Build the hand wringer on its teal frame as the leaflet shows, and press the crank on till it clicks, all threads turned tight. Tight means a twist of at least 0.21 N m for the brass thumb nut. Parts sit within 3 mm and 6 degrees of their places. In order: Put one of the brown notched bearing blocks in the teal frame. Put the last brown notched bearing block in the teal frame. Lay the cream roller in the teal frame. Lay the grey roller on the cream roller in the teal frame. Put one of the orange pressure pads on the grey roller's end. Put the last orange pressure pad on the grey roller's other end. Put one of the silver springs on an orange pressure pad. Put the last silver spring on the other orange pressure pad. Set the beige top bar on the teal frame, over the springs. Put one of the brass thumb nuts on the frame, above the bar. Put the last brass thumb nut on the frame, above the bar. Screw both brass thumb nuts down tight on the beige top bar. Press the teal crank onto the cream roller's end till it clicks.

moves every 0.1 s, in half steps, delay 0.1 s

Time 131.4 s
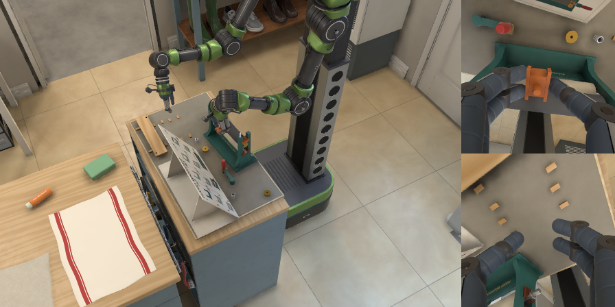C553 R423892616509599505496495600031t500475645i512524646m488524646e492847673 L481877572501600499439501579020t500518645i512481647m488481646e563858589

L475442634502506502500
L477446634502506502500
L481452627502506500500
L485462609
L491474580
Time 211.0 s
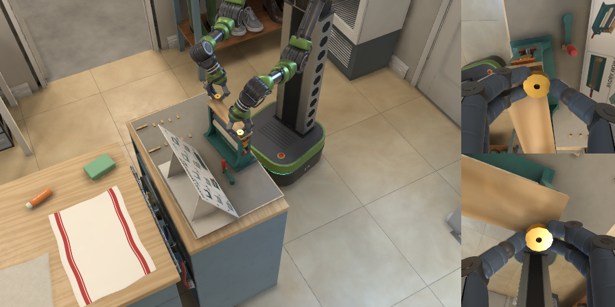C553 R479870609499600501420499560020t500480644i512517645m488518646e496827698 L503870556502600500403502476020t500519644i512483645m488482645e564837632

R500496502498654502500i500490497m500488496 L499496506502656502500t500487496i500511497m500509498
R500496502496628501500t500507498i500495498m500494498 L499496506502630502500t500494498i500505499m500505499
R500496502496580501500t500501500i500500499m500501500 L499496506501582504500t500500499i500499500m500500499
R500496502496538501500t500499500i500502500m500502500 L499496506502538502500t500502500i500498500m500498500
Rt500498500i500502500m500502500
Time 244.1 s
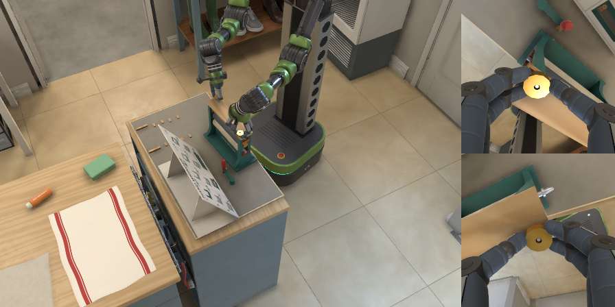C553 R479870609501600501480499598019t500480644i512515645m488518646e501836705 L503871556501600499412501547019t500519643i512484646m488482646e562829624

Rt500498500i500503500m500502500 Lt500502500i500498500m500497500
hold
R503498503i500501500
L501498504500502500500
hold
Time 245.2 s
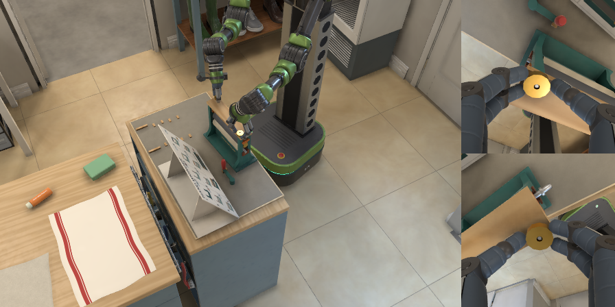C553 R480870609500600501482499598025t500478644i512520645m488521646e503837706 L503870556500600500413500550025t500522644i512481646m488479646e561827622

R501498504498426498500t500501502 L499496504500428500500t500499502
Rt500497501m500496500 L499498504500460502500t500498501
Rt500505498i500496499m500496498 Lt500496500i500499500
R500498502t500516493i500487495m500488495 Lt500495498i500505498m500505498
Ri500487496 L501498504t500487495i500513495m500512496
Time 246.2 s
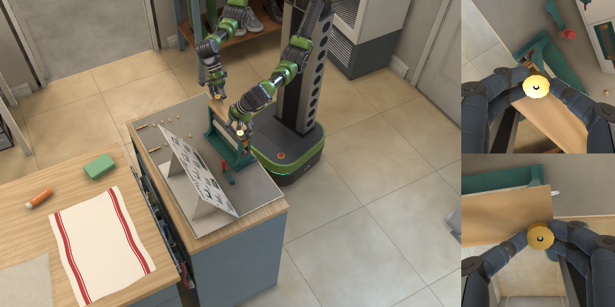C553 R480870609500600501452499588020t500482644i512519645m488518646e500834704 L502870556501600500402500521019t500519644i512483646m488482646e563832626

R497496503498574500500t500529485i500479492m500475489 L501494504500574502500t500473486i500525489m500520492
R500496502498542500500i500481492 Lt500471485i500526488m500520491
Rm500474488 Lt500472485
R503496503
hold
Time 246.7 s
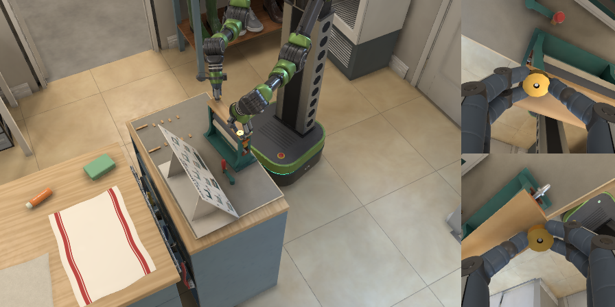C553 R479870609500600501496499600018t500482643i512516645m488519646e503837706 L503871557501600500421500561017t500518644i512483646m488484645e560825621

hold
Rt500515494i500491497m500486495 Lt500485494i500514495m500510496
Rt500499500i500499500m500499500 Lt500501500i500501500m500501500
Rt500499500i500501500m500501500 Lt500501500i500499500m500499500
Rt500498500i500503500m500502500 Lt500502500i500498500m500497500
Rt500498500m500502500 Lt500502500i500498500m500497500
hold
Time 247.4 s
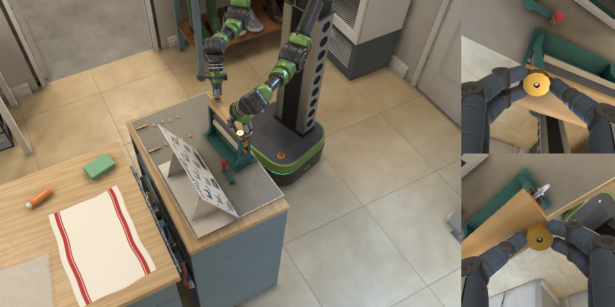C553 R479870609500600500497500600023t500480644i512518645m488521646e504837706 L503870557500600500421500562023t500520644i512480647m488481646e560825620

Lt500501500i500499500
Rt500500499i500500499 Lt500499500
Rt500501500 Lm500500499
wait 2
R501498504500458500500i500499500 L501500504500472500500m500501500
R501498504500418500500 L502500502500442500500
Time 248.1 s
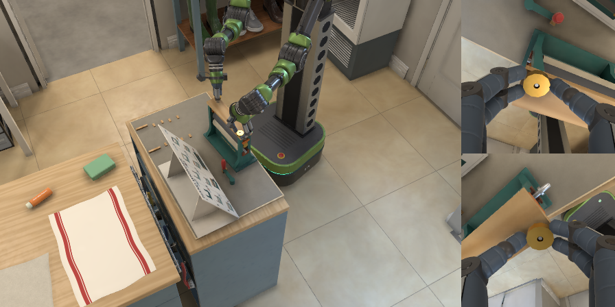C553 R479870609500600500496500600025t500479644i512520645m488522647e504838706 L503870556500600500421500562025t500521644i512479647m488479645e560824620

R501498506500384500500i500498500 L502500502500418500500m500502500
R501496504498380500500t500497501i500499501m500496500 L500498502500414500500t500503501i500504500m500501501
R502496502496410499500i500499502m500495500 L499498504500438500500m500502501
Ri500503501m500495500 L499496504498466502500t500502501i500504500m500503501
R502498502t500505499i500497499m500497499 Li500501500m500504501
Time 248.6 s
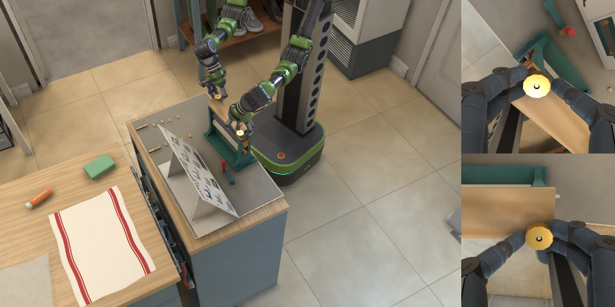C553 R480870609499600500433500574026t500477645i512520646m488519647e498832702 L503870556500600501401500517026t500523645i512481647m488480646e563832626

Rt500519493i500487495m500487495 Lt500489496i500510496m500508497
Rt500529486i500477491m500478490 L499498504500500500500t500476490i500519492m500518493
Rt500528485i500476490m500476489 Lt500469484i500526488m500525488
Rt500523489i500479492m500479491
R499496504500506500500t500523489i500479492m500478491 L499496506500504500500i500526488m500525488
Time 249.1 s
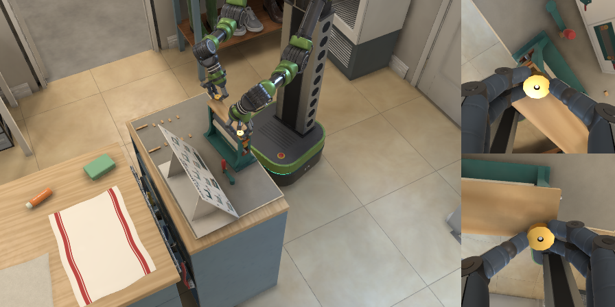C553 R480870609500600500430500571018t500483643i512518645m488517646e498832702 L503871556500600500401500514019t500519643i512484646m488482646e563833627

R499496504500542500500t500526487i500476490m500476489 L501496506500530500500
R499496504500582500500t500527486 L501496506500558500500
R499496504500612500500m500475489 L501496506500580500500m500525489
R499496504498620500500 L501496506500586502500
R499496504498590500500 L502496509500564502500i500523489
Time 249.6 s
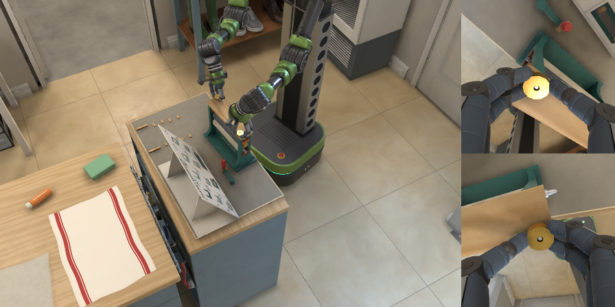C553 R479870609500600501467499594017t500483643i512517645m488517646e501835705 L503871556501600500410501543017t500519643i512486646m488483646e562829624

L501496506500538502500
R501496504498522500500 Li500525488m500522490
hold
hold
hold
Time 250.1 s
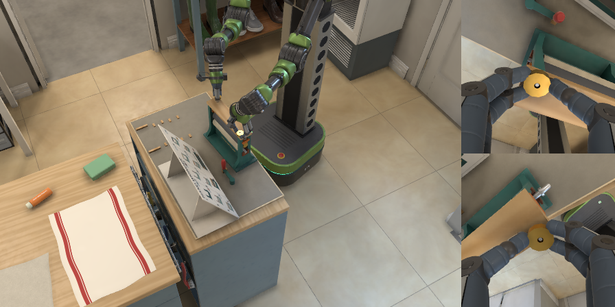C553 R479870609500600500496500600018t500482643i512517645m488518646e504838707 L503871557500600500421500562017t500518643i512484646m488485645e560825621

Rt500515494i500488496m500486495 Lt500485494i500514495m500511496
Rt500501500i500499500m500499500 Lt500501500i500501500m500501500
Rt500499500i500501500m500501500 L498496502t500501500i500499500m500499500
Rt500498500i500502500m500502500 Lt500503500i500498500m500498500
Rt500499499i500502499m500502499 Lt500503500i500498500m500497500
Lt500502500
Lt500500499m500499499
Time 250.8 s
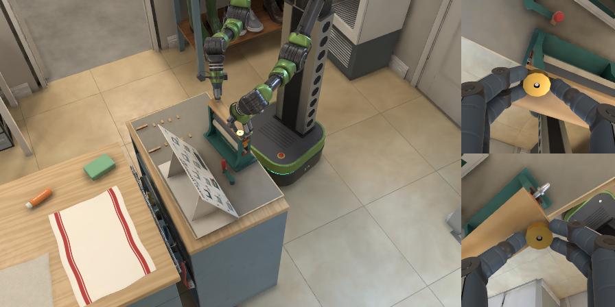C553 R479870609500600500497500600024t500479644i512521646m488520646e504838707 L503870557500600500422500562024t500522643i512480647m488481646e560824620

Lt500498500
Lm500501499
Lt500498500
Lm500502499
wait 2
R499486504t500493502i500505501m500506501 L501486504t500505501i500493500m500495500
R497472505t500495502i500502501m500502501 L499472504500498500500t500508502m500493501
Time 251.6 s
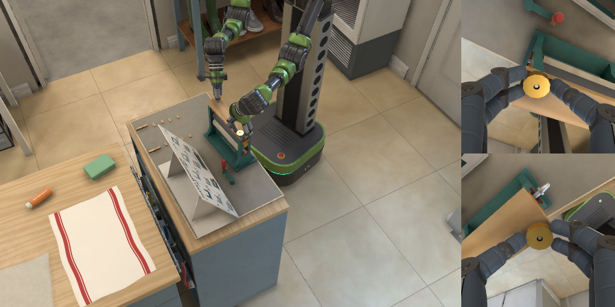C553 R479870609500600500497500600026t500479643i512521645m488521646e504838707 L503870556500600500422500562025t500521643i512479647m488479645e560824620

R479456510500504500500t500498502 L495452497502496500500t500508502i500494500m500493501
R457450517500508500500 L486442487502496498500t500504501m500496501
R422460528500514500500 L480444477504494499500
R395474539500518502500 L477454473507494497500
R389490542500520502500 L484470480
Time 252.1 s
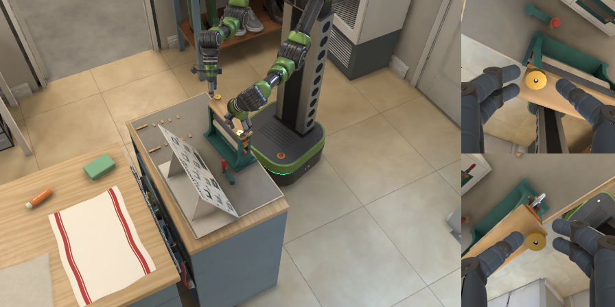C553 R471862611500600500502500600031t500475645i512523646m488523647e501836706 L500861554500600502420499560039t500528645i512472647m488472647e558820617

R402496538500516502500
R437498527500512500500
R470498516
hold
hold
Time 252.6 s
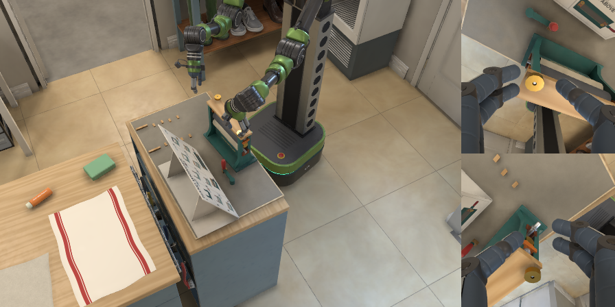C553 R456862617500600500512500599031t500475645i512523646m488523647e494836708 L499859551501600504419499559039t500528645i512472647m488472647e556813614

hold
hold
B501502500
B504507500
B508515500
